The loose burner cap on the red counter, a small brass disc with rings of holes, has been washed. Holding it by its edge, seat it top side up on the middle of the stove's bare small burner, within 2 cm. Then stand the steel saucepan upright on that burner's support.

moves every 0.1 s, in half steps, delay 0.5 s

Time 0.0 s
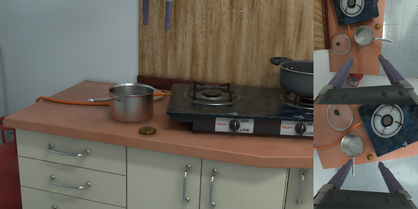C517 R500544620498599516581511443080e513478556 L445522648520598500479504402080e382472669

hold
R499506499503502497500
R496514493504504493500
R492530486510506487500
R489544480516510482500
R483554474519512476500
R483556472521514473500
R485556473521514473500
R486554472521514473500e396526451
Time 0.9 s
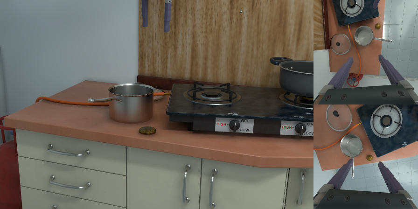C517 R500546619501598518581510442080e512479555 L445522648520598500479504402080e382472669

R486554472521514470500
R486552472521514470500
R485552470520512472500
R485550470521512473500
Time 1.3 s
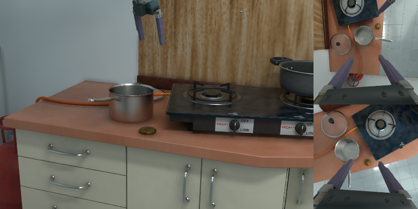C517 R496557613519594530576506436080e501484545 L444522648520598500479504402080e382472669

R487542476517510477500
R487530482511508483500
R494516491507504490500
R497506497
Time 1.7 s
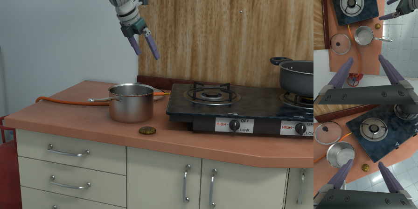C517 R494568608540582540570502428080e479489537 L445522648520598500479504402080e382472669

hold
hold
hold
hold
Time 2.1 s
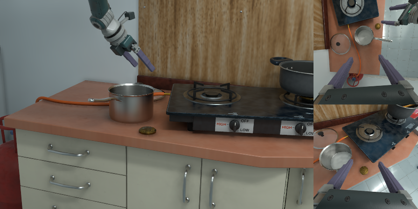C517 R490576603553572545565500424080e459491538 L444522648520598500479504402080e382472669

R500502500
R500506500e496506501 L500506500e500506500
R500516500e494516500 L500518500e500518500
R501528499e499530499 L500530500e500530500
R500540500e501540499 L500538500e500540500
R500548500e500546503 L500546500e500546500
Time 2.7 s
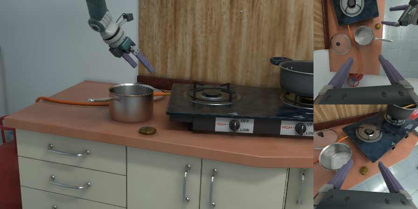C517 R490576603554571546565500424080e458492539 L445522648520598500479504402080e382472669

R500558500e501552507 L500558500e499550499
R500554500e501550504 L500554500e499548499
R500546500e500546500 L500546500e500546500
R499546499e499544499 L500544500e500546500
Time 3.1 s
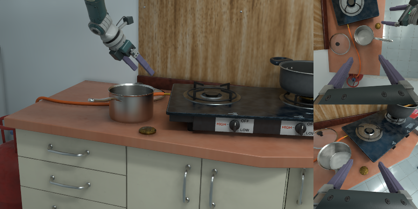C517 R490579603554571546565500424080e457495539 L445526648520598500479504402080e382475669

R499544499e499544499 L500544500e500544500
R500542500e500544500 L500544500e500544500
R500544500e500544500 L500544500e500544500
R500546500e501544501 L500544500e500544500
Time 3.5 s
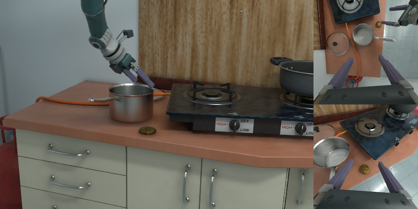C517 R490590603554571546565500424080e458505540 L445536648520598500479504402080e381485669

R500544500e500544500 L500542500e500544500
R500542500e499544499 L500542500e500544500
R500544500e500544500 L500546500e500544500
R500544500e500544500 L500546500e500544500
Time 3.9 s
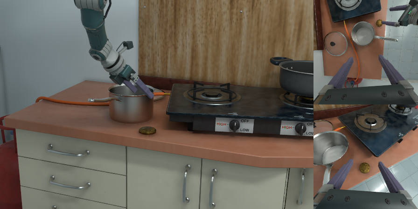C517 R490599603554571546565500424080e457514540 L445545648520598500479504402080e381494669

R500544500e500544500 L500544500e500544500
R500544500e500544500 L500542500e500544500
R500542500e500542500 L500540500e500542500
R500540500e501542499 L500540500e500542500
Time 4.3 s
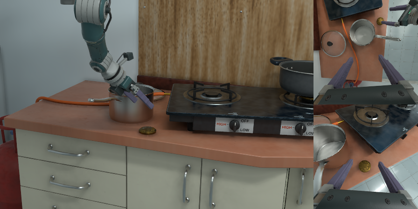C517 R490608603554571546565500424080e457523540 L444554648520598500479504402080e381503669

R500536500e500540497 L500538500e501540501
R500530500e499536493 L500530500e503536503
R500518500e499524496 L500518500e501524501
R500508500
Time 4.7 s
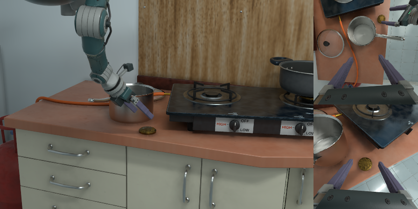C517 R490617603554571546565500424080e457532540 L444563648520598500479504402080e381512669

R500502500
hold
hold
R503504503
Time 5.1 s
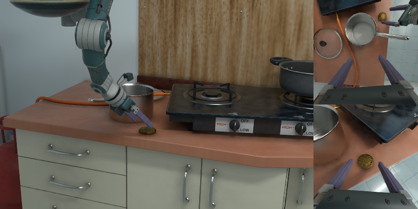C517 R490625603554571546565500424080e457540539 L444571648520598500479504402080e382521669

R507508504
R513516510
R515520513
R518524516
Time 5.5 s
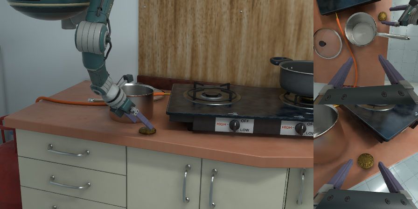C517 R490626603554571546565500424080e457541539 L444572648520598500479504402080e382522669

R520522514
R515518510
R510512507
hold
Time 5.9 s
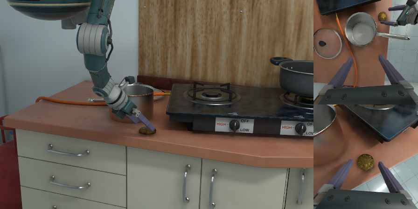C517 R492628604554571546565500424080e458543540 L444572648520598500479504402080e382522669

hold
hold
R500500500500500500460
R500500500500500500460
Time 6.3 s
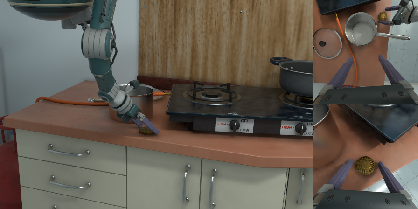C517 R495632607554571546565500424080e460546544 L444572648520598500479504402080e382522669

R500500500500500500460
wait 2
R500500500500500500460
R500500500500500500460
R500500500500500500490
R500498500500500500490
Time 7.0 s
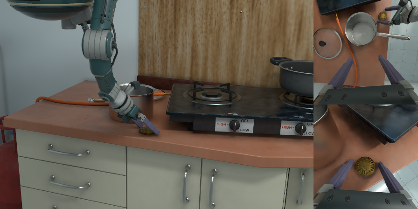C517 R496632607554571546565500424076e461547545 L444572648520598500479504402080e382522669

R500482500500500500490
R500460500
R500432500
R500408500
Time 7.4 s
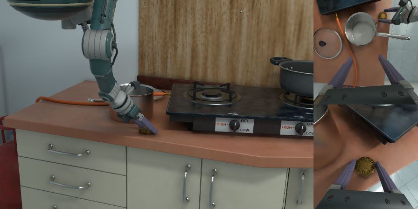C517 R496632607554571546565500424061e461547545 L444572648520598500479504402080e382522669

R503394503
R511396511501502499500
R535412527501512499500
R559434543501522499500
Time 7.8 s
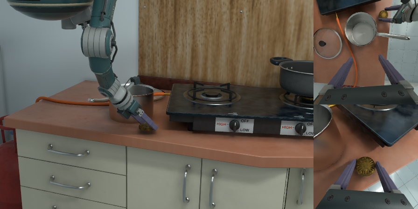C517 R496627607554571546565500424061e461545542 L444572648520598500479504402080e382522669

R576458557501528499500
R583476561499530499500
R587484563499532499500
R587486563500534500500
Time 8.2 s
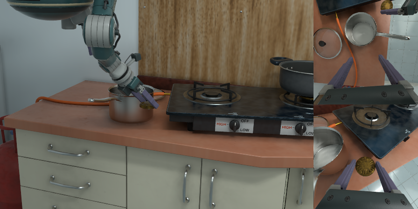C517 R497607608554571545564500423061e463536534 L444572648520598500479504402080e382522669

R587490563501534499500
R587492563501534499500
R586494561500532500500
R586496561500532500500
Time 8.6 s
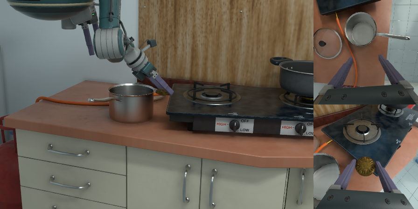C517 R513599620562571533547500412061e469546543 L444572648520598500479504402080e382522669

R587496563501532499500
R584496563501532499500
R580498559501530499500
R573500554501528499500
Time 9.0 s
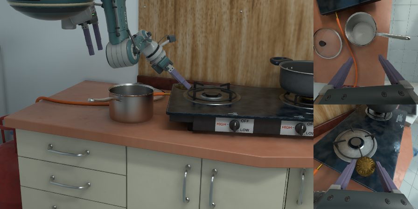C517 R531597632568571517525500403061e475557565 L444572648520598500479504402080e382522669

R556510540501520499500
R531522523501510499500
R513526507
R503516503
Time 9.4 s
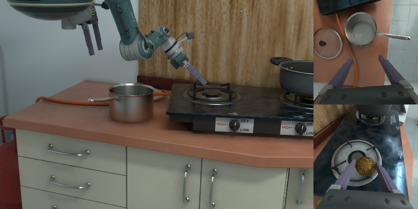C517 R548597645570571501502499400061e483556590 L444572648520598500479504402080e382522669

R501504501500500500500
hold
hold
R501512501
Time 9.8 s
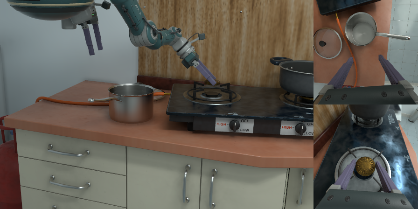C517 R557600652570571493490500401061e490548608 L444572648520598500479504402080e382522669

R501524504
R500532506
R499534504
R499526501
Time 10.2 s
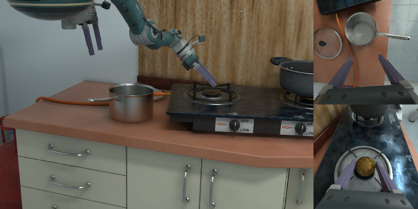C517 R558601653570571493490500401061e490547609 L444572648520598500479504402080e382522669

R500516500
hold
hold
hold
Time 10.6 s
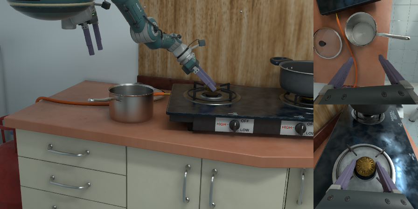C517 R558606653570571492490500401061e490545611 L444572648520598500479504402080e382522669

R499502499500500500517
R499500499
hold
hold
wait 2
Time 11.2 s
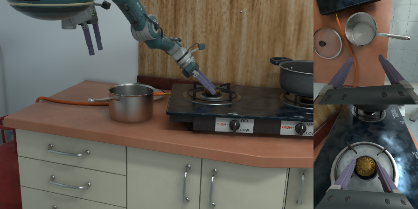C517 R558609653570571493490500401061e491544613 L445572648520598500479504402080e382522669

hold
hold
hold
R501496501 L500496500
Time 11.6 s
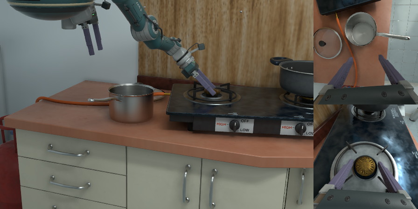C517 R558609653570571493490500401078e491544613 L444572648520598500479504402080e382522669

R501486501e497486503 L500486500e500486500
R501470499e497468503 L500470500e500470500
R500456500e499456501 L500458500e500456500
R499446499e500458494 L500448500e501450501
R499444499e499460493 L500444500e503448503
R500448500e499458496 L500448500e501450501
R500454500e501454501 L500454500e500454500
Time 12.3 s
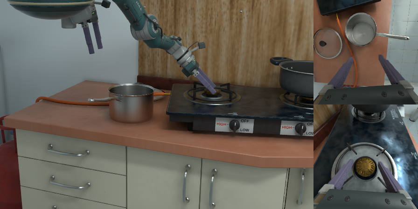C517 R558607653570571493490500401078e490543613 L444570648520598500479504402080e382521669

R500454500e500454500 L500452500e500454500
R500454500e500454500 L500454500e500454500
R500456500e500456503 L500458500e500456500
R500458500e500454503 L500460500e500456500
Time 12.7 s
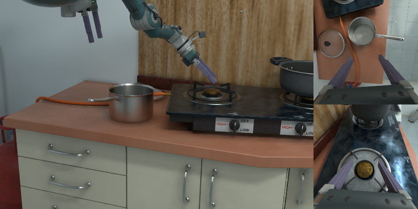C517 R558596653570571493490500401078e490535612 L444559648520598500479504402080e382511669

R500464500e501450507 L500464500e499460499
R500478500e503458509 L500478500e499472499
L500492500
hold
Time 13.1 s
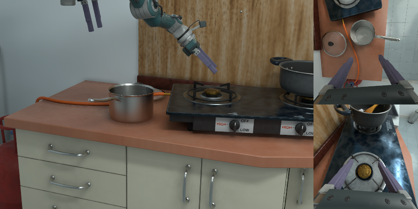C517 R558586653570571493490500401078e490525612 L444549648520598500479504402080e382501669

hold
hold
hold
R483502494500494500477
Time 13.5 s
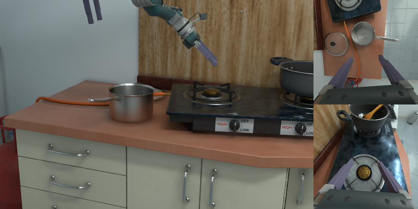C517 R558580653570571493490500401078e490516613 L444544648520598500479504402080e382493669

R465504487501486499500
R441508477500478497500
R427508471501472496500
R411510467501466496500
R403512464501464496500
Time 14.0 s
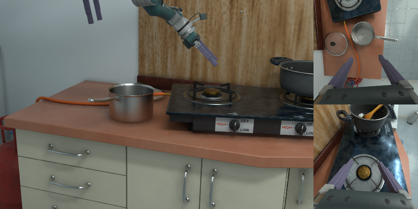C517 R558580653570571493490500401078e490516613 L444544648520598500479504402080e382493669

R398512463501462496500
R398512463501462496500
R397512461501462496500
R400512464501462496500
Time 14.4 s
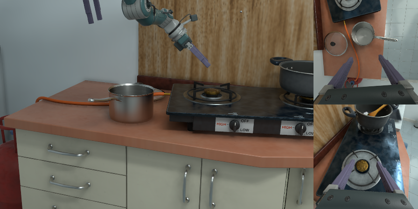C517 R547581649572570503503501400063e483526598 L445543648520598500479504402080e382493669

R398512463501460496500
R398512463503462497500
R396512460503462497500
R394512461501462496500
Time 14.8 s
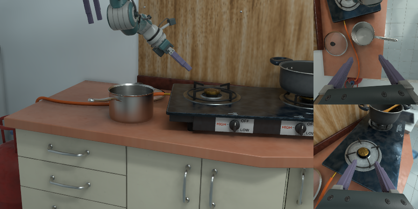C517 R527583641570568523529502404055e474530575 L445543648520598500479504402080e382493669

R397512461501462496500
R397512461501462499500
R398514460501462499500
R398518463501462496500
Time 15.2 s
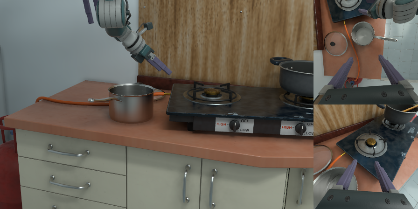C517 R507586634563565542554502416055e468526557 L445543648520598500479504402080e382493669

R403530461501470496500
R411540464501482499500
R428542470
R452534480
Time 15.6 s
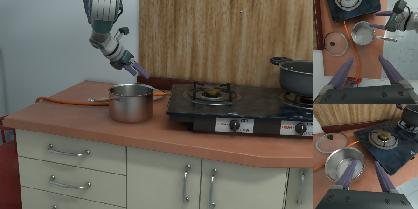C517 R485588626551563558574501433055e465519545 L444543648520598500479504402080e382493669

R475520489
R490508496
R499502499
hold
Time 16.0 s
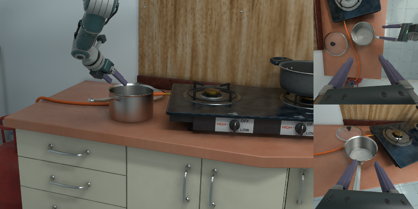C517 R465594617540562568587500450055e462518543 L445543648520598500479504402080e382493669

hold
hold
R504508504
R507516510
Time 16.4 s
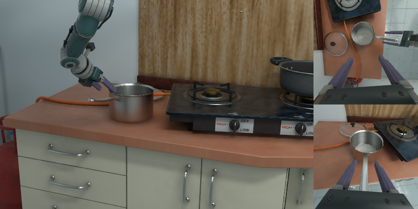C517 R458598615539561569587500451055e459520546 L445543648520598500479504402080e382493669

R511526520
R514536526
R517542531
R515542530
R511532523
R508522514
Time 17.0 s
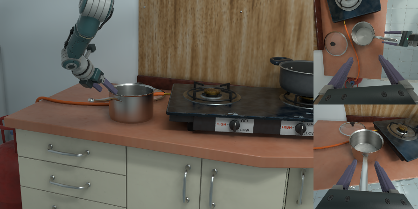C517 R459600616539561569587500450055e459521548 L445543648520598500479504402080e382493669

hold
R503504503
hold
hold
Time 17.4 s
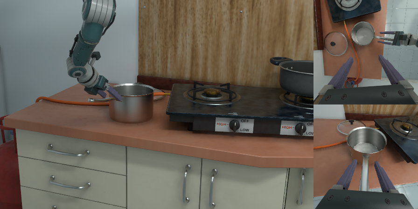C517 R462609622539561569587500451055e460526558 L445543648520598500479504402080e382493669

hold
R499500499500500500460
R499500499500500500460
R500500500500500500460
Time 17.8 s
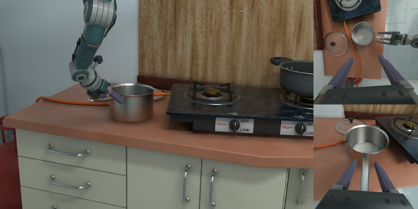C517 R463611623539562569587500451055e460527560 L445543648520598500479504402080e382493669

hold
hold
R500500500500500500460
R500500500500500500461
hold
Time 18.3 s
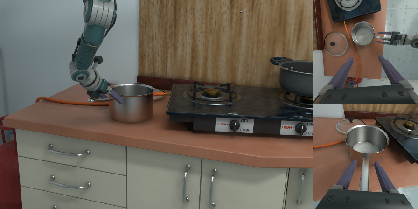C517 R463611623539562569587500451055e460527560 L445543648520598500479504402080e382493669

hold
hold
R500496500
R500488500
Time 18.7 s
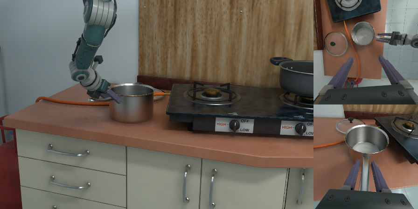C517 R463611623539562569587500451030e460527560 L445543648520598500479504402080e382493669

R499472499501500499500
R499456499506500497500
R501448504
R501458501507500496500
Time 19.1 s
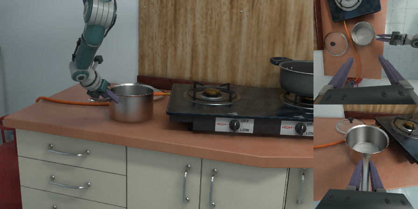C517 R463611623539562569587500451021e460527560 L444543648520598500479504402080e382493669

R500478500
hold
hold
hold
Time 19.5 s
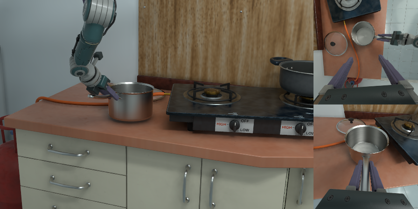C517 R463606623539562568587500451021e460525555 L444543648520598500479504402080e382493669

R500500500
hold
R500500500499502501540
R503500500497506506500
